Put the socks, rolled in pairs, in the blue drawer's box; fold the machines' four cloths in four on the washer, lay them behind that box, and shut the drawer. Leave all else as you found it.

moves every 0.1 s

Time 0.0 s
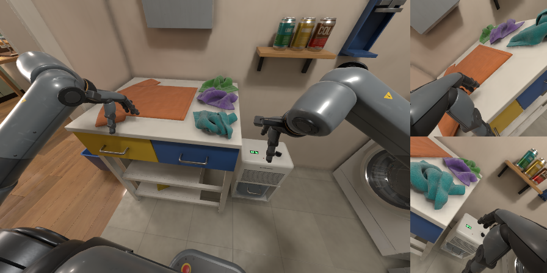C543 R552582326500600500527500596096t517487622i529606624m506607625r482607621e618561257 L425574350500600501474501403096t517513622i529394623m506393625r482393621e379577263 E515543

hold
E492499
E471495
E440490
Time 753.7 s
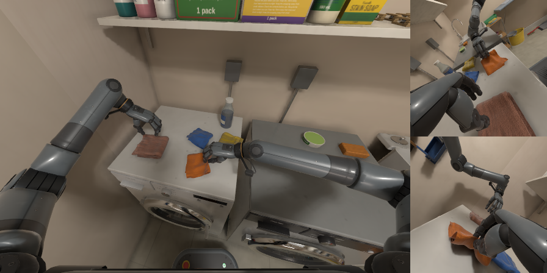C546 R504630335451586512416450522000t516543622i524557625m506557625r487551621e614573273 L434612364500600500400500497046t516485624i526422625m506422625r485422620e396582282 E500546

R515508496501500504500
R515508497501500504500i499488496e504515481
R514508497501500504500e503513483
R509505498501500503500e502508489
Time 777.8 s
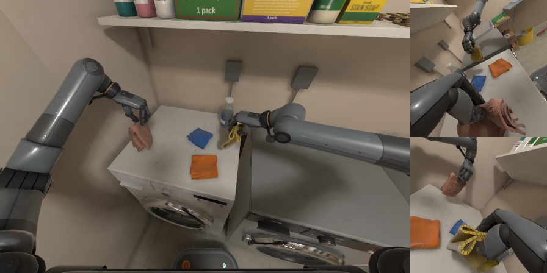C546 R532603354475595520427469561005t517539622i525560624m506561624r487555621e621549266 L432593361500600500401500488005t512470624i524450625m506446627r487452622e392577281 E500546

R494490494e500494500
hold
hold
Rm500494497
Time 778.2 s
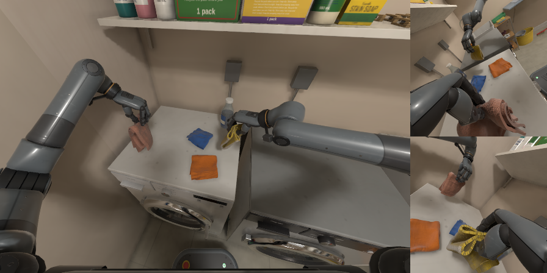C546 R531602353477595520428470563005t517539622i525560624m506561624r487555621e621548266 L432593361500600500401500488005t512470624i524450625m506446627r487452622e392577281 E500546

hold
hold
R500500500500501499500
hold
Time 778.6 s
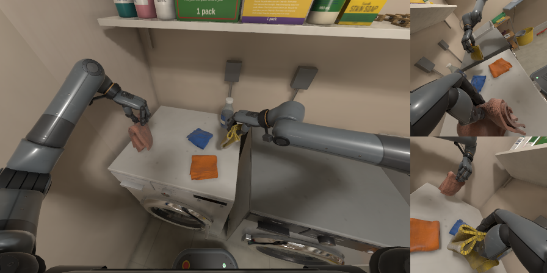C546 R531602354478596520428470563005t517539622i525560624m506561624r487555621e621549266 L432593361500600500401500488005t512470624i524450625m506446627r487452622e392577281 E500546

R500500499500500500500
hold
hold
hold
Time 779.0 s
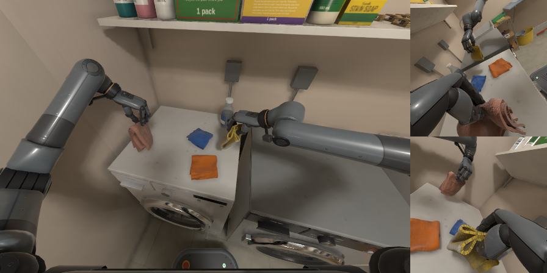C546 R531602353478595520428470563005t517539622i525560624m506561624r487555621e621549266 L432593361500600500401500488005t512470624i524450625m506446627r487452622e392577281 E500546

hold
hold
hold
hold
R500499500500502500500 L505499499500494499500
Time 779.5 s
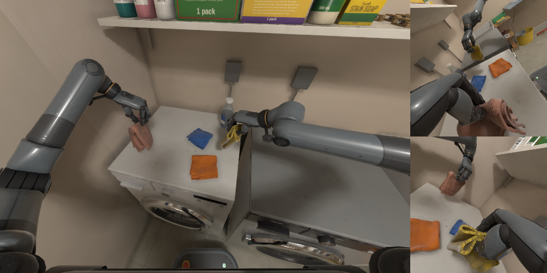C546 R531602353478595520429470563005t517539622i525560624m506561624r487555621e621549266 L432593361500600500401500487005t511470624i524450625m506446627r487452622e392577281 E500546

R499499500500504500500 L509498498500488499500
R498499499500505500500 L511498497500486499500
R498498499500505500500 L511498497501485499500
R497499500500505500500 L510498498501486499500
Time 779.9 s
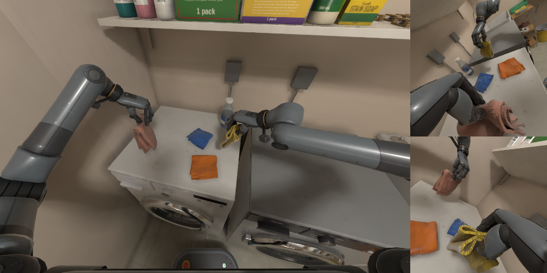C546 R530602353479595521433470568005t516539622i525560624m506561624r487555621e621551265 L436593360501600501405502468005t511470624i524450625m506446627r487451622e390580277 E500546

R498499500500505500500 L510498498500486499500m500514493
R498499500500505500500 L510499498500486499500r500501499
R498499500500505500500 L511499498501486499500
R498499499500504500500 L511499498501486499500
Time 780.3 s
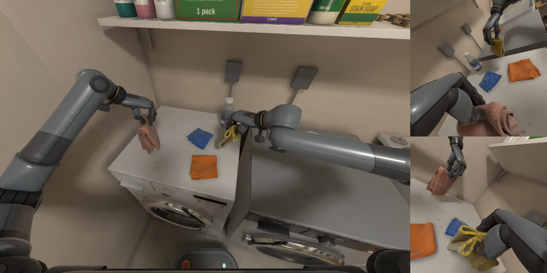C546 R529602354481596523439471573005t516539622i525560624m506562624r487555621e621554266 L441592360503600502416503446005t509470624i524451625m506446627r487451622e388582273 E500546

R498499499500504500500 L510498498501486499500
R498499500500505500500 L510498497501486499500
R499499500500505500500 L510499497500486499500
R498498500500505500500 L510500496500486499500
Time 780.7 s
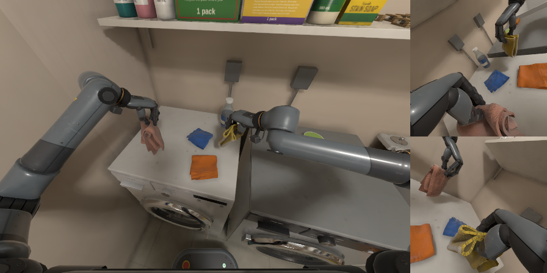C546 R529601354483596524444471578005t516539622i525560624m506562624r487555621e620556266 L446592358504600503429505430004t509469624i524451624m506446627r487450622e387583271 E500546

R498498500500505500500 L511500495501486499500
R498499500500505500500 L510500495501485500500
R498499499500505500500 L510500494501485500500
R498499499500505500500 L510500494501486499500
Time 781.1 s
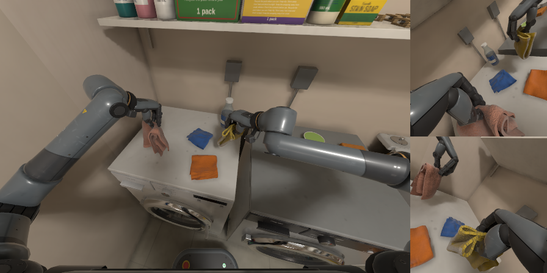C546 R528600354485596525451470582005t516539622i525560624m506562624r487555621e620558267 L450591356504600506446507416004t508469623i524452624m506446627r487450622e387585269 E500546

R499499500500505500500 L510501494501486499500
R499499500500505500500 L509501494501486500500
R498499500500505500500 L509500495501486500500
R497499500500505500500 L510500495501486500500
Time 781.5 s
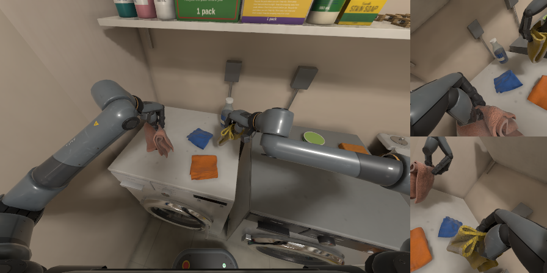C546 R527600354486596526457470585005t516539622i525560624m506562624r487555621e619561268 L454592354503600508465508407004t507469623i523453624m506446627r487450622e388587268 E500546

R498499500500505500500 L510500494501486500500
R498499500500504500500 L510501494501486500500
R498499499500504500500 L509500495501487500500
L506499497501491500500
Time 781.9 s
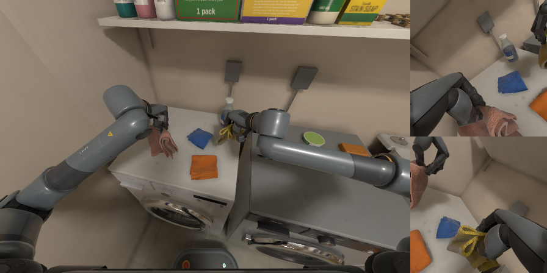C546 R526600354488595527463470588005t515539622i525560624m506562624r487555621e618563270 L458592352502599510484510402003t506469623i523453624m506446627r487450622e391589271 E500546

hold
hold
hold
hold
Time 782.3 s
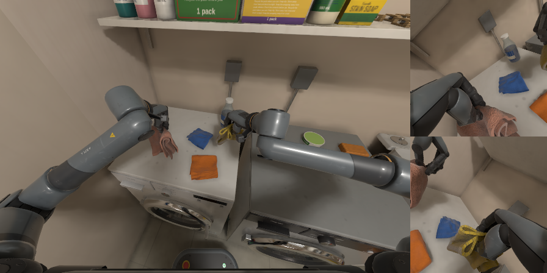C546 R526600354488596527463470588005t515539622i525560624m506562624r487555621e618563270 L459592352501599510486510402003t506469623i523453624m506446627r487450622e392589272 E500546

hold
Le503506500
Le513518501
Le522527501
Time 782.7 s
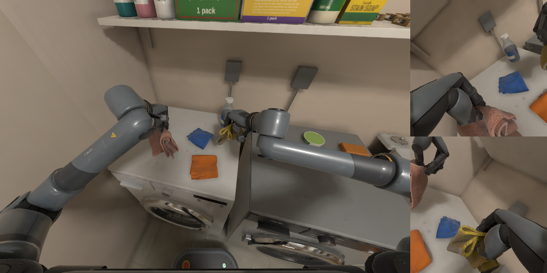C546 R526599354488596527463470588005t515539622i525560624m506562624r487555621e618563270 L458592352502599510486510402003t506469623i523453624m506446627r487450622e394592272 E500546

L500500500e527529501
L501500500500500500500e529527501
Le530524500
Le531522500
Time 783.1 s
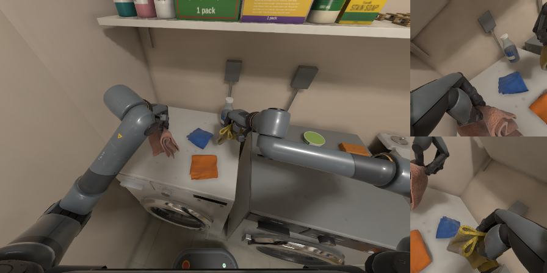C546 R526599354488595527462470588005t515539622i525560624m506562624r487555621e618563270 L459592352502599510485510402003t506469623i523453624m506446627r487450622e406604272 E500546

R500500500500501500500 Le525516500
hold
hold
hold
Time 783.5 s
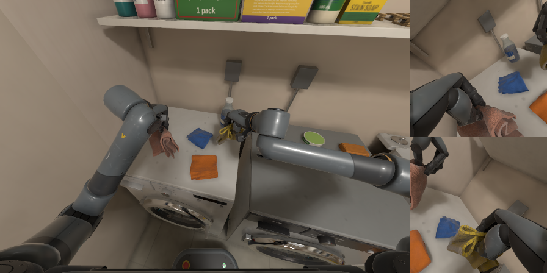C546 R526599354488595527463470588005t515539622i525560624m506562624r487555621e618563270 L459592352502599510485510402003t506469623i523453624m506446627r487450622e413608272 E500546

hold
hold
hold
hold
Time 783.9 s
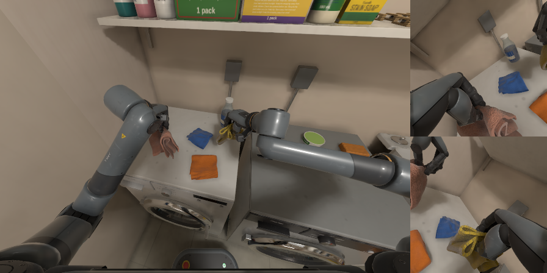C546 R526599354488595527463470588005t515539622i525560624m506562624r487555621e618563270 L459592352502599510485510402003t506469623i523453624m506446627r487450622e413608272 E500546

hold
hold
hold
hold
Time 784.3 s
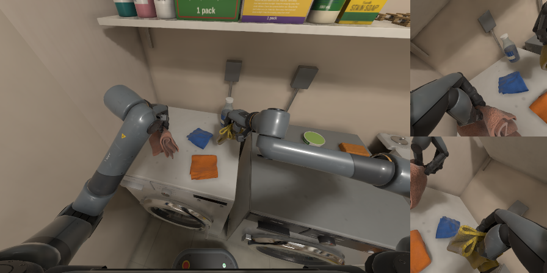C546 R526599354488596527463470588005t515539622i525560624m506562624r487555621e618563270 L459592352502599510485510402003t506469623i523453624m506446627r487450622e413608272 E500546

hold
Lt512471491i499512494
Lt512472492i499511495m500513494
Lt512473492
Li499511495
Lt512474492
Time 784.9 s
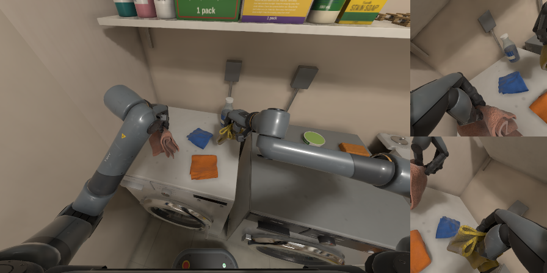C546 R526599354488596527463470588005t515539622i525560624m506562624r487555621e618563270 L459592352502599510486510402004t506469624i523453624m506446628r487450622e413608272 E500546

Li499511495
hold
Lt512474493
hold
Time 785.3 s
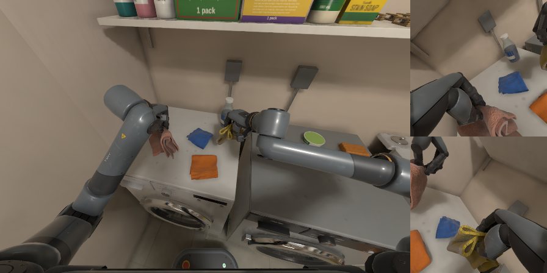C546 R526599354488596527463470588005t515539622i525560624m506562624r487555621e618563270 L459592352502599510486510402004t507469624i523453624m506446628r487450622e413608272 E500546

hold
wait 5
Li499510495
hold
hold
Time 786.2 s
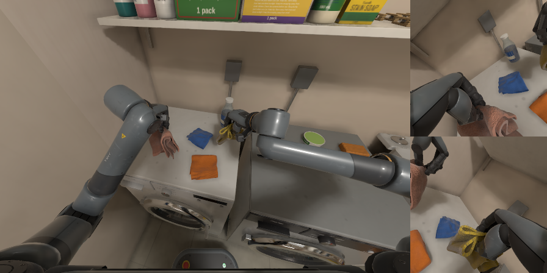C546 R526599354488596527463470588005t515539622i525560624m506562624r487555621e618563270 L459592352502599510486510402004t507469624i524452624m506445628r487450622e413608272 E500546

hold
hold
hold
hold
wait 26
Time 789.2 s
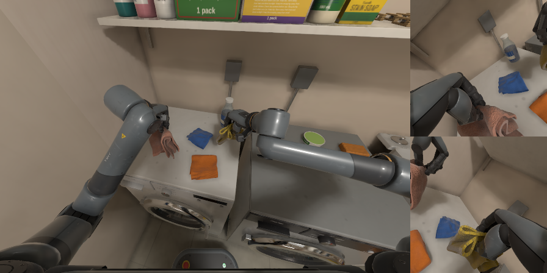C546 R526599354488596527463470588005t515539622i525560624m506562624r487555621e618563270 L459592352502599510486510402004t507469624i524452624m506445628r487450622e413608272 E500546

B495500505
B486500515
B476499528
R498497496 L498498495 B466499540
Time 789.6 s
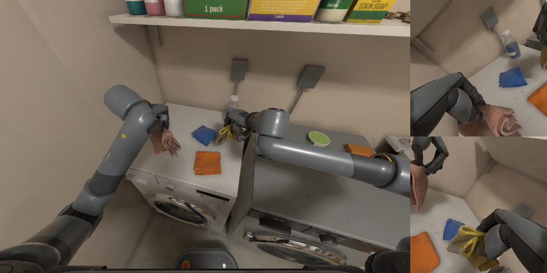C546 R526600353488596527463471588005t515539622i525560624m506562624r487555621e618563269 L458592351501600510486510402004t507469624i524453624m506445628r487450622e413608274 E500546

L497498495 B457498549
B449497556
R500499498 B443496563
R500499498 L500499498i499510496 B438496566
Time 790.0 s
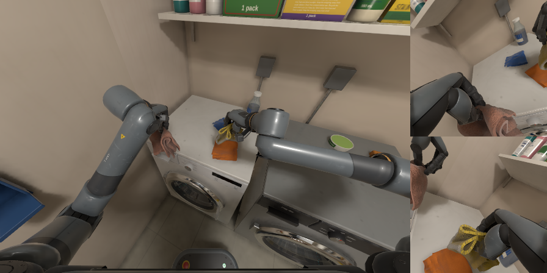C546 R526599354488596527463471588005t516539622i525560624m506562624r487555621e619563270 L458592351502600510485510402004t507469624i523453624m506446628r487450622e414608277 E500546

B435496569
B433495571
R500499499500499500500 L501499499500499500500 B434495572
B436495568
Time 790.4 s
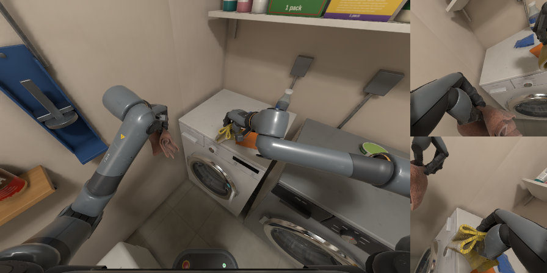C545 R526599354488596527463471588005t517540622i525560624m506562624r487555621e619563271 L458592351502599510486510402003t506470624i523454623m506446628r487450622e414608277 E500546

B440496562
R502501501 B445497556
B452497549
R502501501 B460498542
